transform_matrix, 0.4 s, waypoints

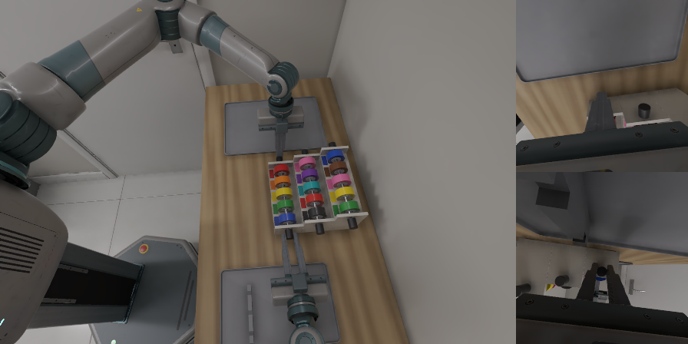R 619 183 852, -17 92 -34, -98 -18 0, 21. L 570 458 861, 3 -20 -98, 98 18 0, 0. Base. Camera 575 8 1556, -8 47 -88, 99 11 -3
right matrix: 0.060 -0.983 -0.171 0.619 -0.334 -0.182 0.925 0.183 -0.941 0.002 -0.340 0.852; gripper: 0.021
left matrix: -0.177 0.984 0.032 0.570 0.963 0.180 -0.203 0.458 -0.205 -0.005 -0.979 0.861; gripper: 0.000
base: 0.000 0.000 0.000

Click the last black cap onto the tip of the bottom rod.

right matrix: 0.059 -0.983 -0.172 0.624 -0.335 -0.181 0.924 0.165 -0.940 0.003 -0.340 0.872; gripper: 0.037
left matrix: -0.175 0.984 0.031 0.563 0.963 0.177 -0.203 0.499 -0.205 -0.006 -0.979 0.922; gripper: 0.036
